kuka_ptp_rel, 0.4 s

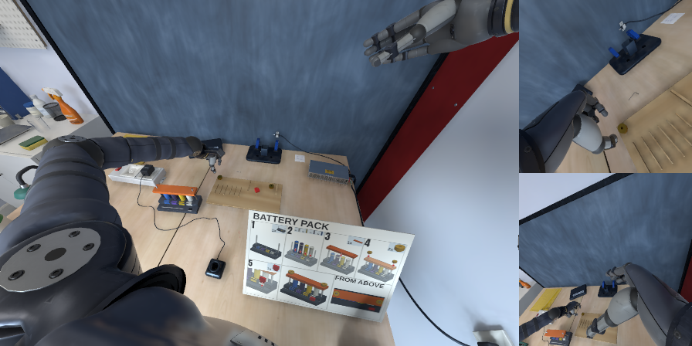R joints 82 12 -29 88 70 -85 68, 561 38 610, -16 80 -57, 98 20 0, 96, tips 15 -12 123, 21 106 124, 4 106 125, -13 107 122, -28 104 102. L joints 72 71 -100 81 61 -32 44, 568 514 96, 0 -1 -100, -97 -25 0, 25, tips 15 -18 124, 15 -71 125, 6 -44 74, -10 -40 66, -21 -39 59. Torso joints 714. Base. Head 29 46. Camera 122 39 687, 61 33 -72, 48 -88 0

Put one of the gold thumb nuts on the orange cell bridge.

R: PTP_REL {A1 0.04, A2 -0.03, A3 0.01, A4 -0.22, A5 0.02, A6 0.03, A7 -0.14}
L: PTP_REL {A1 -0.50, A2 -2.24, A3 -2.42, A4 -2.78, A5 -0.55, A6 2.91, A7 1.54}
L: GRIP(23.7)
L: SET_thumb({thumb_x 0.0, thumb_y -1.3, thumb_z 0.0})
L: SET_index({index_x 0.1, index_y -3.2, index_z 0.1})
L: SET_little({little_x -0.2, little_y 1.1, little_z -0.1})
